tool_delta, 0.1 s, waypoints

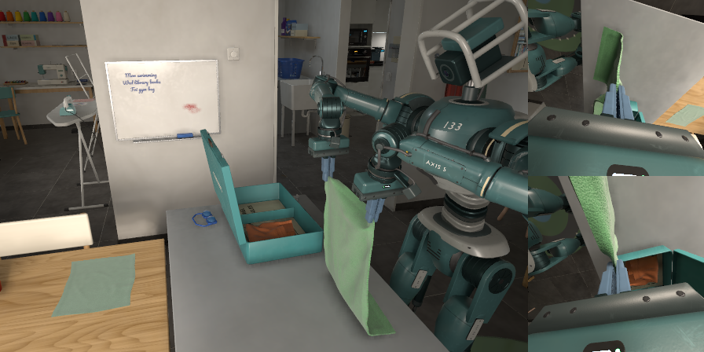R 192 415 1066, 2 100 1, -97 3 -26, 4. L 257 417 806, -3 97 24, -96 4 -26, 3. Base. Camera 1550, 0 36 93, 100 0 0

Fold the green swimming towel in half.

R500499499500500500498 L500499499501500500499 B500500500
